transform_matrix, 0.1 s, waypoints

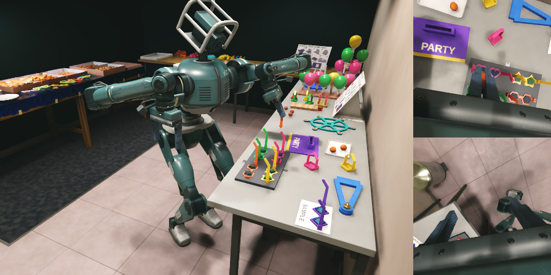R 356 -386 920, 0 0 -100, -97 -24 0, 100. L 402 165 919, 42 25 -87, 50 -87 0, 5. Base. Camera 1160 -794 1349, -74 53 -42, 58 81 1
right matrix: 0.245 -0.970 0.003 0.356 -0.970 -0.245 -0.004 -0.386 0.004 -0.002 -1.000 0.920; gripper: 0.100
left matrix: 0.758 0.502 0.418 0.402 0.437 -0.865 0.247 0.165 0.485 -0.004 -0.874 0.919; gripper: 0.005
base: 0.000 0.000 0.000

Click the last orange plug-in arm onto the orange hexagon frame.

right matrix: 0.253 -0.968 0.006 0.356 -0.968 -0.253 -0.004 -0.386 0.006 -0.005 -1.000 0.921
left matrix: 0.746 0.529 0.405 0.415 0.467 -0.849 0.248 0.112 0.475 0.004 -0.880 0.919; gripper: 0.000
